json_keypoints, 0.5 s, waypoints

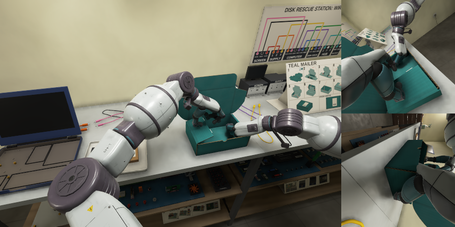R 812 -113 26, 82 -7 -57, 3 100 -9, 3, tips 21 42 154, 30 65 153, 5 65 155. L 792 47 94, 5 -6 -100, 2 100 -6, 26, tips 24 -26 133, 25 -91 136, 8 -54 93. Base. Camera 248 325 586, 80 -16 -58, -21 -98 -2
{"right": {"points": [713.7, -104.7, 94.1, 811.8, -124.8, 27.0, 812.5, -102.1, 25.0], "thumb": [20.7, 41.9, 154.5], "index": [30.3, 65.4, 153.5], "middle": [5.4, 64.8, 154.7]}, "left": {"points": [786.4, 54.1, 214.1, 793.0, 70.2, 93.2, 792.0, 23.9, 95.8], "thumb": [24.0, -25.6, 133.2], "index": [24.8, -90.6, 135.6], "middle": [8.4, -54.2, 92.7]}, "base": [0.0, 0.0, 0.000]}

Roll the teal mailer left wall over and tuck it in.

{"right": {"points": [714.9, -105.5, 70.9, 816.4, -124.3, 8.9, 817.0, -104.4, 7.1], "thumb": [25.1, 79.4, 139.2], "index": [29.1, 48.0, 145.3], "middle": [6.6, 54.0, 148.8]}, "left": {"points": [783.7, 160.3, 236.9, 789.5, 151.1, 115.1, 789.4, 105.9, 127.6], "thumb": [24.3, -25.6, 133.3], "middle": [8.4, -54.1, 92.8]}}
